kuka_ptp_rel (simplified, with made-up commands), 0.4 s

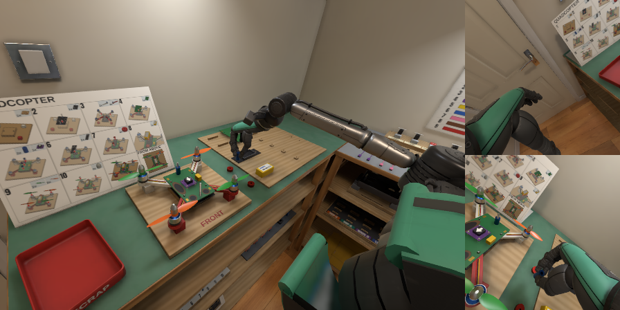R joints 119 99 -105 106 84 -59 10, 470 -491 978, 2 2 -100, 100 -3 2, 4, tips 15 37 124, 23 55 125, 6 56 125, -10 43 56, -22 41 51. L joints 53 76 -14 130 74 -94 42, 432 286 1086, 1 0 -100, -100 1 -1, 96, tips 15 12 123, 21 -106 124, 4 -106 125, -13 -107 122, -28 -104 102. Torso joints 230. Base. Head -46 26. Camera 128 -66 1303, 56 -64 -52, -71 -70 10

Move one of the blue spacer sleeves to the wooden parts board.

R: PTP_REL {A1 -4.92, A2 -3.07, A3 -4.37, A4 -15.54, A5 10.46, A6 10.56, A7 -15.58}
R: GRIP(0.0)
L: PTP_REL {A1 -0.09, A2 0.10, A3 0.08, A4 0.01, A5 0.06, A6 0.08, A7 -0.01}
